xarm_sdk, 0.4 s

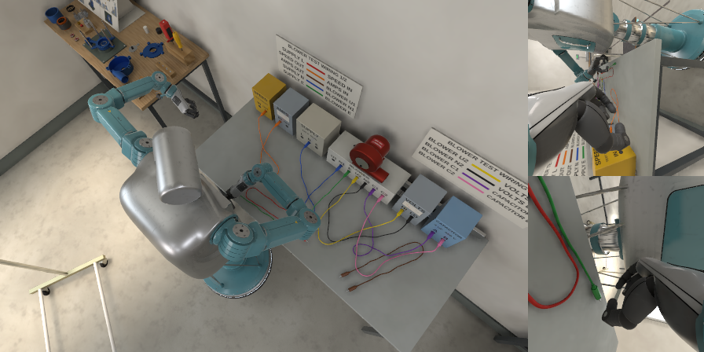R 224 50 43, -3 64 -77, -100 -4 0, 13, tips 17 27 106, 18 67 108, 6 43 74. L 381 432 139, 58 -28 -77, 43 90 0, 13, tips 17 -27 107, 17 -67 108, 7 -44 74. Base. Camera 26 -528 1358, 23 35 -91, 68 -72 -11
right.set_servo_cartesian([223.6, 50.4, 43.4, -179.8, 39.9, -87.4])
right.set_gripper_position(114)
right.move_thumb(17.3, 27.3, 106.1)
right.move_index(17.6, 66.8, 107.6)
right.move_middle(6.3, 43.5, 74.3)
left.set_servo_cartesian([380.9, 431.9, 138.7, -179.7, 39.9, 155.0])
left.set_gripper_position(119)
left.move_thumb(17.1, -26.8, 106.9)
left.move_index(17.3, -66.7, 107.6)
left.move_middle(6.6, -43.9, 74.1)
base.move(0.0, 0.0, 0.0)

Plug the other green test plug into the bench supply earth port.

right.set_servo_cartesian([222.8, 50.9, 37.8, -180.1, 39.8, -87.5])
right.set_gripper_position(116)
right.move_thumb(17.8, 26.8, 106.1)
right.move_index(17.6, 66.7, 107.6)
right.move_middle(6.3, 43.6, 74.0)
left.set_servo_cartesian([380.9, 431.8, 138.5, -179.7, 39.9, 155.0])
left.set_gripper_position(117)
left.move_thumb(17.0, -26.7, 106.9)
left.move_index(17.4, -67.0, 107.7)
left.move_middle(6.6, -43.9, 74.2)
base.move(0.2, 0.0, 0.0)
